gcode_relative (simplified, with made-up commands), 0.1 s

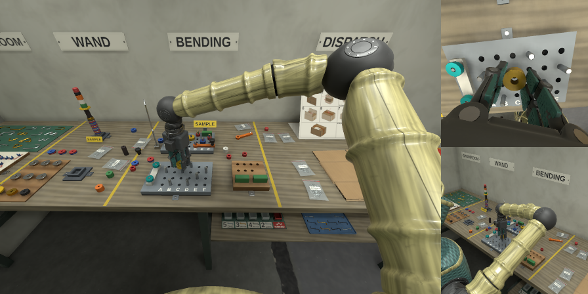R 621 234 863, 1 1 -100, -28 -96 -1, 36. Base. Head 7 37. Camera 137 10 1322, 79 10 -60, 12 -99 0

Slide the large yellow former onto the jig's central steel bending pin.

G91 G1 X0.1 Y0.4 Z-1.5 A0.0 B0.0 C0.0 S26.1
